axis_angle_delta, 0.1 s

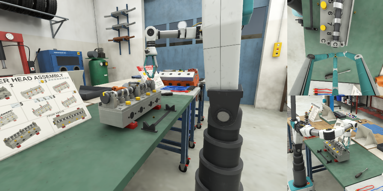R 482 -358 982, 0 -1 -100, 93 -37 0, 5, tips 0 -8 199, 9 5 199, -8 5 199. Base. Camera -12 522 1083, 53 -82 -23, -84 -54 -4

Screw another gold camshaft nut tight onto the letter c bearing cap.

position: -2.3 2.7 1.7; rotation: 0.02 0.00 1.00 19.5; gripper: 0.0; thumb: 0.0 0.9 -0.3; index: -1.1 -0.6 -0.4; middle: 1.1 -0.7 -0.5
base: 0.0 0.0 0.0
